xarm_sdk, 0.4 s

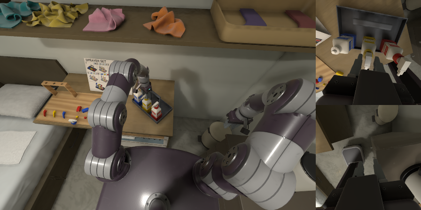R 329 -360 282, 0 0 -100, 0 -100 0, 31. L 549 158 206, 0 0 -100, -64 -77 0, 36. Base. Camera 13 7 909, 55 6 -84, 11 -99 0
right.set_servo_cartesian([329.2, -359.7, 282.1, -179.9, 0.2, 0.2])
right.set_gripper_position(277)
left.set_servo_cartesian([548.5, 158.5, 205.8, 180.0, 0.3, -40.1])
left.set_gripper_position(322)
base.move(0.0, 0.0, 0.0)

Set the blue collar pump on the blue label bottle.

right.set_servo_cartesian([329.1, -359.6, 282.1, -179.9, 0.2, 0.2])
left.set_servo_cartesian([548.5, 158.7, 216.3, 179.9, 0.3, -40.4])
base.move(0.0, -0.1, 0.0)
